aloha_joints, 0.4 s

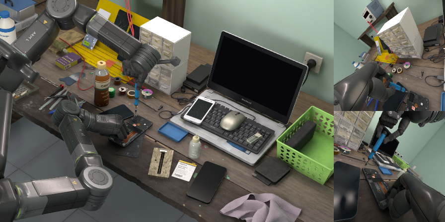R joints 83 -20 -91 88 8 -105 96, 472 230 17, 42 7 -91, 91 -2 42, 0, tips 21 44 80, 17 48 125, 6 43 74, -10 40 66, -22 38 60. L joints -36 144 49 92 93 -108 133, 535 349 148, -6 9 -99, 7 -99 -9, 3, tips 16 -33 124, 16 -58 125, 7 -45 62, -10 -43 56, -22 -42 51. Torso joints 130. Camera 329 -1141 1264, 16 76 -63, 99 -15 7
[-0.634, 2.513, 0.852, 1.607, 1.625, -1.881, 2.315, 0.03, 0.016, -0.033, 0.124, 0.016, -0.058, 0.125, 0.007, -0.045, 0.062, -0.010, -0.043, 0.056, -0.022, -0.042, 0.051, 1.455, -0.347, -1.583, 1.529, 0.132, -1.827, 1.681, 0.00, 0.021, 0.044, 0.080, 0.017, 0.048, 0.125, 0.006, 0.043, 0.074, -0.010, 0.040, 0.066, -0.022, 0.038, 0.060, 0.130]

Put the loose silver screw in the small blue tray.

[-0.632, 2.513, 0.853, 1.605, 1.626, -1.883, 2.312, 0.00, 0.018, -0.046, 0.120, 0.018, -0.045, 0.121, 0.006, -0.045, 0.063, -0.011, -0.044, 0.055, -0.022, -0.042, 0.051, 1.455, -0.347, -1.583, 1.529, 0.131, -1.827, 1.681, 0.00, 0.021, 0.044, 0.080, 0.017, 0.048, 0.125, 0.006, 0.044, 0.074, -0.010, 0.040, 0.066, -0.022, 0.038, 0.061, 0.130]
